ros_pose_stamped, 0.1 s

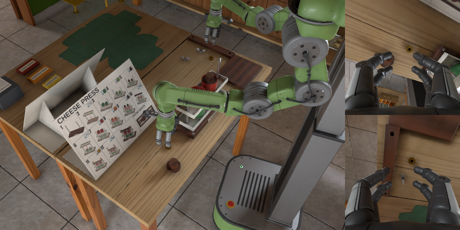R 464 -416 109, 0 0 -100, 3 100 0, 49, tips 19 -33 147, 18 32 146, -18 32 146, -18 -33 146. L 457 263 109, 0 0 -100, 10 -99 0, 44, tips 18 30 147, 18 -30 147, -18 -31 146, -18 30 146. Base. Camera 155 1017 1203, 22 -61 -76, -94 -35 0
right_pose: {position: {x: 0.4639, y: -0.4163, z: 0.1087}, orientation: {x: -0.016, y: -1.000, z: 0.001, w: 0.000}}
right_gripper: {position: 0.0490}
right_thumb: {thumb_x: 0.0188, thumb_y: -0.0329, thumb_z: 0.1465}
right_index: {index_x: 0.0184, index_y: 0.0322, index_z: 0.1465}
right_middle: {middle_x: -0.0184, middle_y: 0.0322, middle_z: 0.1463}
right_ring: {ring_x: -0.0184, ring_y: -0.0326, ring_z: 0.1465}
left_pose: {position: {x: 0.4568, y: 0.2633, z: 0.1092}, orientation: {x: 0.999, y: 0.050, z: 0.000, w: 0.002}}
left_gripper: {position: 0.0443}
left_thumb: {thumb_x: 0.0182, thumb_y: 0.0302, thumb_z: 0.1469}
left_index: {index_x: 0.0184, index_y: -0.0301, index_z: 0.1465}
left_middle: {middle_x: -0.0184, middle_y: -0.0305, middle_z: 0.1463}
left_ring: {ring_x: -0.0184, ring_y: 0.0301, ring_z: 0.1464}
base: {forward: 0.0000, left: 0.0000, turn_left: 0.000}

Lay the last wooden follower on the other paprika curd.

right_pose: {position: {x: 0.4633, y: -0.4151, z: 0.1096}, orientation: {x: -0.016, y: -1.000, z: 0.001, w: 0.000}}
right_gripper: {position: 0.0486}
right_thumb: {thumb_x: 0.0188, thumb_y: -0.0326, thumb_z: 0.1465}
right_index: {index_x: 0.0184, index_y: 0.0319, index_z: 0.1465}
right_middle: {middle_x: -0.0184, middle_y: 0.0323, middle_z: 0.1462}
right_ring: {ring_x: -0.0184, ring_y: -0.0323, ring_z: 0.1464}
left_pose: {position: {x: 0.4544, y: 0.2660, z: 0.1085}, orientation: {x: 0.999, y: 0.050, z: 0.001, w: 0.002}}
left_gripper: {position: 0.0442}
left_thumb: {thumb_x: 0.0182, thumb_y: 0.0301, thumb_z: 0.1469}
left_index: {index_x: 0.0184, index_y: -0.0305, index_z: 0.1469}
left_middle: {middle_x: -0.0184, middle_y: -0.0305, middle_z: 0.1466}
left_ring: {ring_x: -0.0184, ring_y: 0.0297, ring_z: 0.1463}
base: {forward: 0.0000, left: -0.0001, turn_left: 0.000}
